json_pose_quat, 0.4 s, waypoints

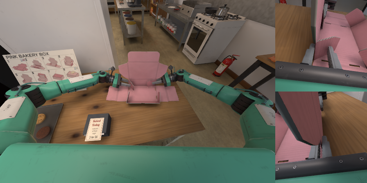R 648 -116 45, -3 94 -33, 100 4 0, 7. L 634 79 44, 4 -94 -35, -100 -4 -1, 32. Base. Camera 132 1 574, 62 1 -78, 2 -100 0
{"right": {"position": [0.648, -0.116, 0.045], "rotation": [0.415, -0.567, -0.588, -0.401], "gripper": 0.007}, "left": {"position": [0.634, 0.079, 0.044], "rotation": [0.393, 0.589, -0.572, 0.414], "gripper": 0.032}, "base": [0.000, 0.000, 0.000]}

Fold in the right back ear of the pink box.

{"right": {"position": [0.649, -0.116, 0.043], "rotation": [0.415, -0.567, -0.589, -0.400], "gripper": 0.006}, "left": {"position": [0.599, 0.117, 0.055], "rotation": [0.396, 0.587, -0.574, 0.411], "gripper": 0.048}}
